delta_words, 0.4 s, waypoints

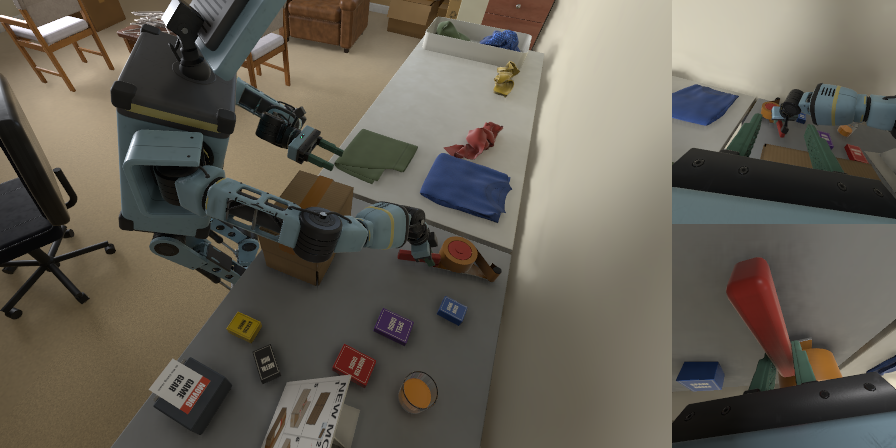R 326 873 570, 50 86 -7, 12 0 99, 22. L 13 609 729, 90 20 -40, -40 -2 -92, 60. Base. Camera 905, 2 78 63, 100 -3 0

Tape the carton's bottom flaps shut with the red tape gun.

R down 5 tipright 1 close 22 L left 1 tipaway 0 B500500500
